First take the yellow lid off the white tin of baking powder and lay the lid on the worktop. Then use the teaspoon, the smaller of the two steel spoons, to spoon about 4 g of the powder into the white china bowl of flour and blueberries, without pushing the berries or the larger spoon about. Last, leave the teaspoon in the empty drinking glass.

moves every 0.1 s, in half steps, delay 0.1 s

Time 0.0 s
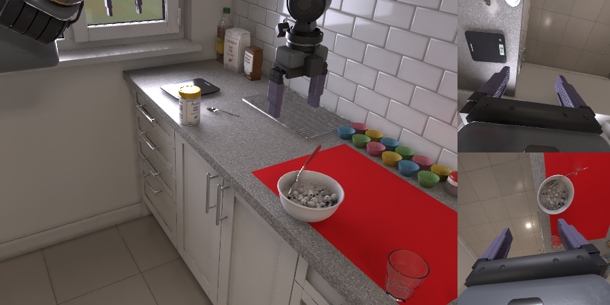C531 R537586439501600503586498551094e480494392 L412580614503600499414503449094e339487599

hold
B501500504
B504500513
B507500527
B510500540
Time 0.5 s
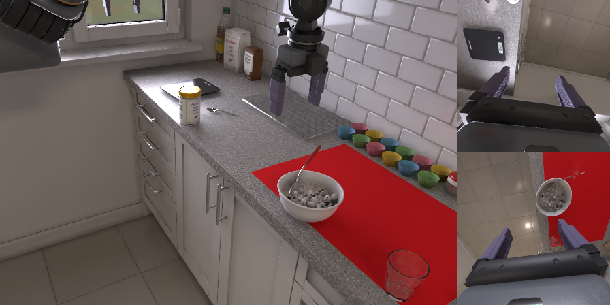C531 R539587444501600503584498553094e482494394 L409580615503600499415502447094e338487599

B514500551
B516500559
B518501566
B519501571
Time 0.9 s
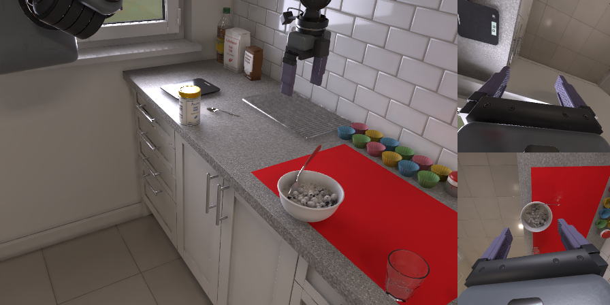C531 R547586475500600503575498567094e498494414 L391580622504600500425503434094e324487595

B520501574
B520501574
B519501570
B517500565
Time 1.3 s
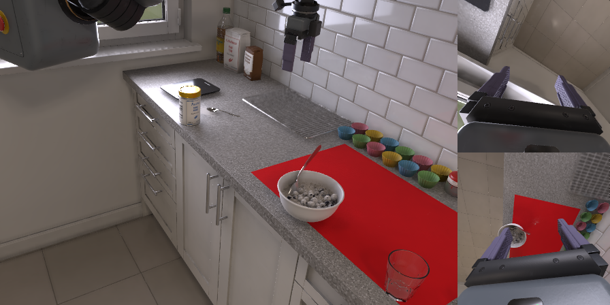C531 R549586524500600503555498583094e519494457 L361580627504600501444503417094e302487582

B515500557
B513500548
B510500536
B506500524
